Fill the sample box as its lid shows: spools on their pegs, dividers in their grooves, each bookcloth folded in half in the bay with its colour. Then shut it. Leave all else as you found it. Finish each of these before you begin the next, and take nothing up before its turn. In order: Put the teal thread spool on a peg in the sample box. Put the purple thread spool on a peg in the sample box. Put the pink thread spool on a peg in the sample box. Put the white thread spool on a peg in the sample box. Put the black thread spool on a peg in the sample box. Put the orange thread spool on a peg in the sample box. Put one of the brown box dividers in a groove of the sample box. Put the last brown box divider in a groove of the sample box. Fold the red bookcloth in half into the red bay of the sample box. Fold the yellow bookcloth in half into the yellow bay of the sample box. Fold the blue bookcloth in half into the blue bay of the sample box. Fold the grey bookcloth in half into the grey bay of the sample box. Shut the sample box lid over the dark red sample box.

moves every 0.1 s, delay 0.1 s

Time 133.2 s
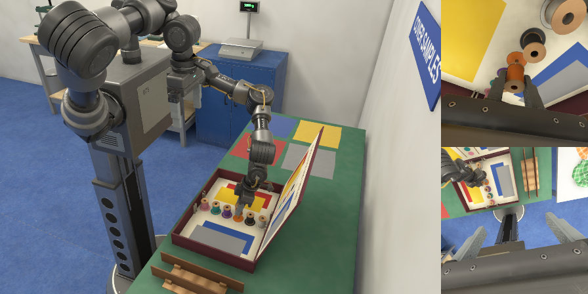C534 R481601437500600500463500407110e442537387 L520726473469595502494500400031e541631526

L500506500
L500506500
L500506501
L500506501
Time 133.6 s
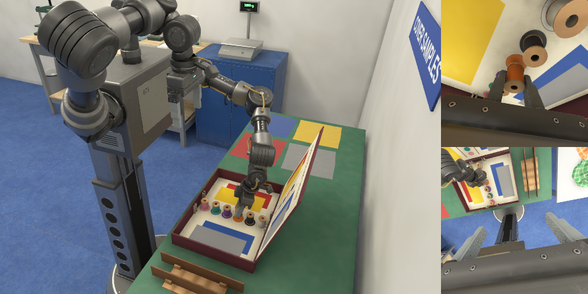C534 R481601437500600500463500407110e442537387 L520729473469595502494500400031e540632525

L500506500
L500506500
L500505500
L500505500
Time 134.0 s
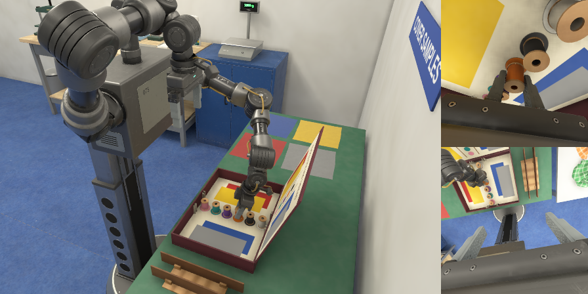C534 R481601437500600500463500407110e442537387 L520731473469595502494500400031e539634525

L500505500
L500505500
L500503500
L500500500
